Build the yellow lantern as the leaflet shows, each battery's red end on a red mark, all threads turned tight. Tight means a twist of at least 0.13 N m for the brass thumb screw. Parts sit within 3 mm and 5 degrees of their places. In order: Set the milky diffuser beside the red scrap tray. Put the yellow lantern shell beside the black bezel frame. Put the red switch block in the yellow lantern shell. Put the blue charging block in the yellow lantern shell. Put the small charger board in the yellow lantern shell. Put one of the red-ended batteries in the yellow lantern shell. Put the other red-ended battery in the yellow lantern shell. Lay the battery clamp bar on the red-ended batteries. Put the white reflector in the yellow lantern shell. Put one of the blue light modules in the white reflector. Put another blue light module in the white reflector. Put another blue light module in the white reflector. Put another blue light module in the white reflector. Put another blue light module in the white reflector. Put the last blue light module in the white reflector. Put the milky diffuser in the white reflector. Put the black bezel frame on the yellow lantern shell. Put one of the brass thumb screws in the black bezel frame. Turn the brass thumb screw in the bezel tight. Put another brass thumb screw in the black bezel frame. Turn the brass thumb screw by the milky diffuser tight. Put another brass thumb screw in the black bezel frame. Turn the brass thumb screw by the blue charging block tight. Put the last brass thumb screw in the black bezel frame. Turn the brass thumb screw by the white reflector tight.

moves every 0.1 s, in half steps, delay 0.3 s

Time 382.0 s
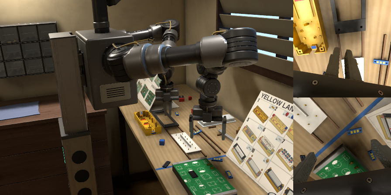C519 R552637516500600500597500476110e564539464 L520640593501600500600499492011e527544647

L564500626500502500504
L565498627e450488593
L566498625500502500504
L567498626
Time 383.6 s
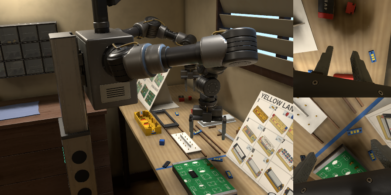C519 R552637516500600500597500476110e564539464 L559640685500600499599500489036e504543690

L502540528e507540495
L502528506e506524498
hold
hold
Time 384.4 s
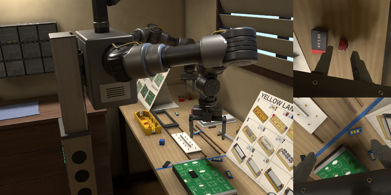C519 R552637516500600500597500476110e564539464 L560648701500600500599500489036e505553690

L504550499
L503550501
L502540499
L500526500500498500500
L500512500
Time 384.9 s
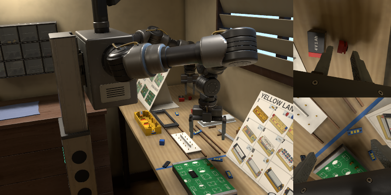C519 R552637516500600500597500476110e564539464 L561654701500600500599500489036e506559688

hold
hold
hold
L500498500500500500464
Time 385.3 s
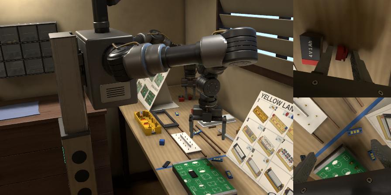C519 R552637516500600500597500476110e564539464 L561659701500600500600500490036e507562687

hold
hold
L500500500
hold
hold
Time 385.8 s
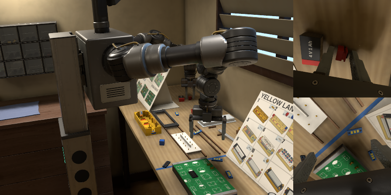C519 R552637516500600500597500476110e564539464 L561659701500600500600500490025e507562687

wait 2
L500474500
L501446497
L500416490
L496408476
L496424437500498500500
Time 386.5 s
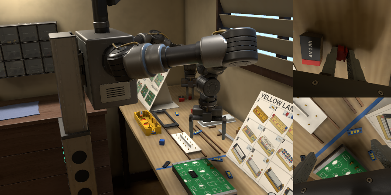C519 R552637516500600500597500476110e564539464 L561658701499600500600501490020e507561687

L493450398500494500500e492456506
L492478368500490500500e501474497
L492492360498484501500
L490500361498474501500
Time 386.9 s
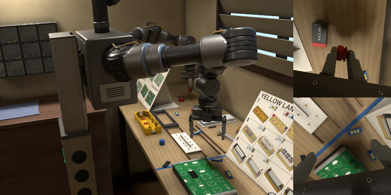C519 R552637516500600500597500476110e564539464 L561642694500600500600500491020e503548691

L492500368498460501500
L491500378500446500500e531498464
L494500385500438500500e535492456
L493500394498430501500e534490455
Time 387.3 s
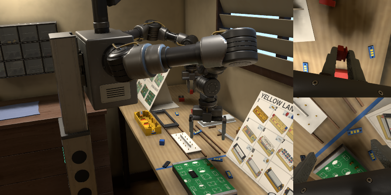C519 R552637516500600500597500476110e564539464 L559640672500600500600500501020e505547689

L494500400498424501500e533498456
L494500407498420501500e532498454
L495500411500418500500e533494449
L494500414500418500500e529500454
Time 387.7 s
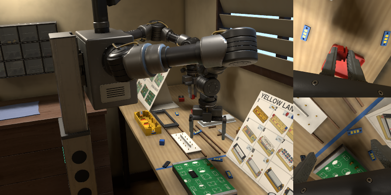C519 R552637516500600500597500476110e564539464 L558640650500600501593500537020e512547681

L496498416499418498500e528498449
L494500424499424498500e525496451
L494500434500434500500e521498459
L496500452498450501500e517506464
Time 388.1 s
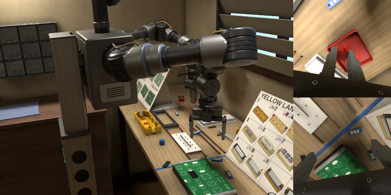C519 R552637516500600500597500476110e564539464 L557640633500600500562500579020e518546672

L499500467498466501500
L500500483500480500500
L498502494500492500500
hold
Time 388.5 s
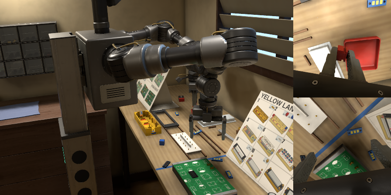C519 R552637516500600500597500476110e564538464 L556640620500600500520500598020e522547663

hold
B497500503
B487500512
B472499526
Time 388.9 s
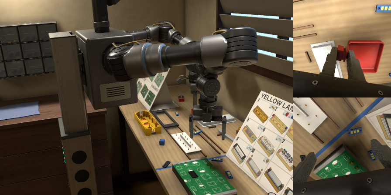C519 R552637516500600500597500476110e564539464 L556640618500600500515500599020e522547663

L493496500 B457498542
R491494501 B446497553
L489494502 B439497557
B436496559
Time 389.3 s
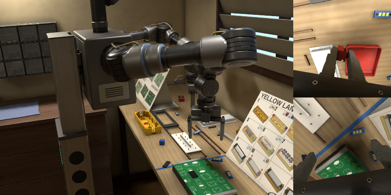C519 R548637518499600500598501480110e560539468 L548641621499600500511500599020e506547664

R502502499 B437496559
B443497553
B452498542
B465498531
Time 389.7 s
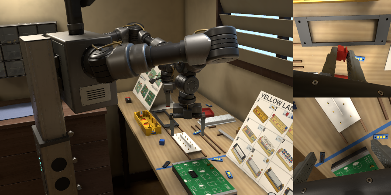C519 R532636526500600500600500494110e553538477 L516640627500600500497500600020e476547664

R504502499 B481499518
L507504500
R507504500
hold
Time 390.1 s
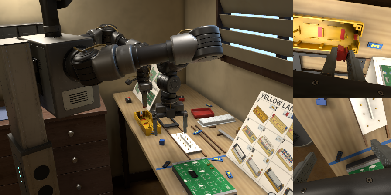C519 R516636530501600500600499507110e544539485 L487639628500600500484500599020e442547661

hold
hold
hold
hold
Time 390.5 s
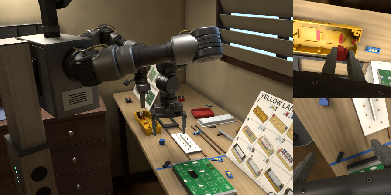C519 R516637530500600500600500508110e543539484 L487640628500600500483500598020e441547660

hold
hold
hold
L494500519500494500500
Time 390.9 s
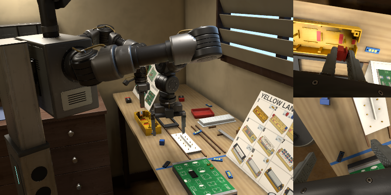C519 R516637530500600500600500508110e543539484 L487640628500600500483500599020e441547660

L489504537500488500500
L486520551500484500500
L487534548500486500500
L491542533
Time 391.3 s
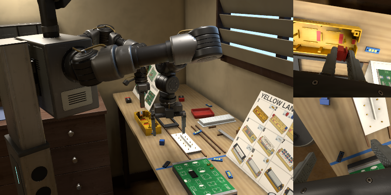C519 R515637530500600500600500508110e543539484 L486640630500600500481500598020e439547661

L497534514
L500522500
hold
hold
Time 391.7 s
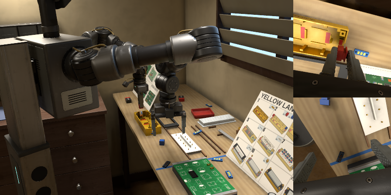C519 R515637530500600500600500508110e543539484 L484645637500600500473500596020e436551665

L498500501
hold
hold
L499502498
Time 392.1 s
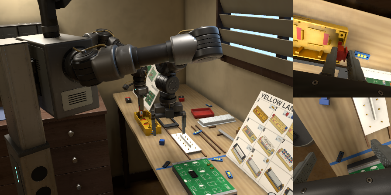C519 R516637530500600500600500508110e543539484 L484648637500600500473500596020e436553664

L498506497
hold
L499506498
hold
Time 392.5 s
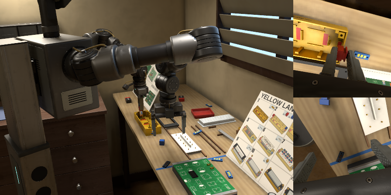C519 R516637530500600500600500508110e543539484 L484648637500600500473500596020e436553665

hold
L500502500
L500504500
L500508500
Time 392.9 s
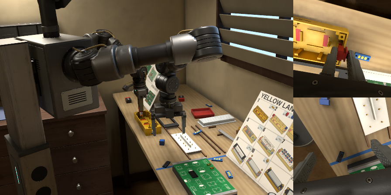C519 R516637530500600500600500508110e543539484 L484649637500600500473500596020e436554664

L500512500
L500514500
L500512500
L500512500
L500512500
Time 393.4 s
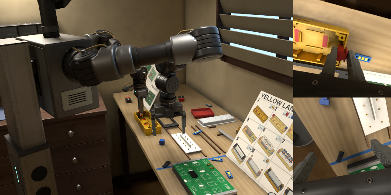C519 R516637530500600500600500508110e543539484 L484651637500600500473500596020e437555664

L500514500
L500514500
L500512500
L500510500
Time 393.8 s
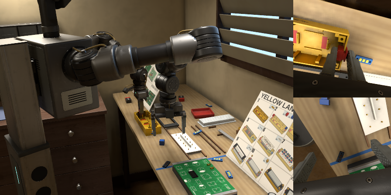C519 R515637530500600500600500508110e543539484 L484654637500600500474500596020e437557664

hold
L500500500
hold
hold
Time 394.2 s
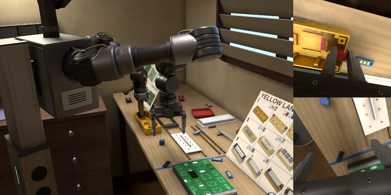C519 R515637530500600500600500508110e543539484 L484655637500600500473500596020e437558664

hold
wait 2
L498500501500500500510
L497500499500500500509
hold
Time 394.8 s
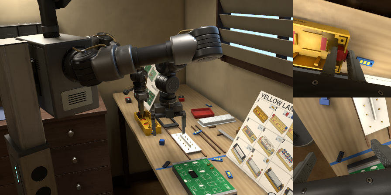C519 R515637530500600500600500508110e543539484 L484655637500600500473500596020e437558664

hold
hold
hold
hold
